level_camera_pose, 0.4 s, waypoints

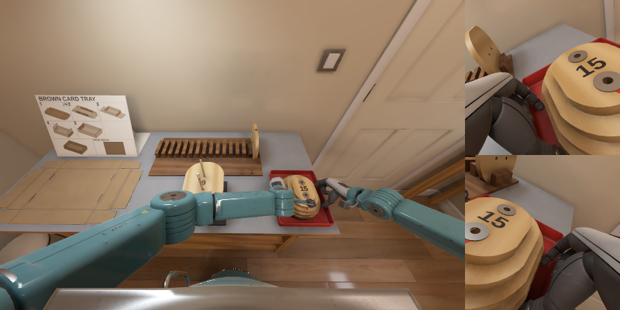R 354 594 296, -30 95 3, 5 -2 100, 41, tips 12 8 124, 15 85 125, 7 44 73. L 196 592 298, 27 96 2, 7 1 -100, 41, tips 12 -8 125, 15 -85 126, 6 -43 73. Base. Head 0 49. Camera 622, 0 75 66, 100 0 0
R588648324470595503505498600041t500500500i500500500m500500500 L549648325527596502507501400041t500500500i500500500m500500500 B500500500 E500500

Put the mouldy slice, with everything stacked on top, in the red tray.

R589631324469595503505498600044t504498500i500502500m500500501 L548630325527596502507500400043t503501500i500498500m500500501
